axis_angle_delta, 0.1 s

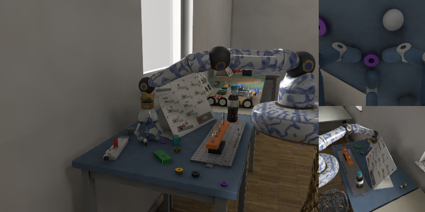R 662 189 6, 0 0 -100, 100 1 0, 34, tips 0 -25 133, 22 12 133, -22 13 133. Base. Camera 154 1239 445, 38 -89 -24, -92 -39 -2

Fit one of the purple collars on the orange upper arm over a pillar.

position: 0.0 0.0 -0.7; rotation: 0.49 -0.87 0.06 0.2; gripper: 3.4; thumb: 0.0 0.0 0.0; index: 0.0 0.1 0.0; middle: 0.0 0.0 0.0
base: 0.0 0.0 0.0
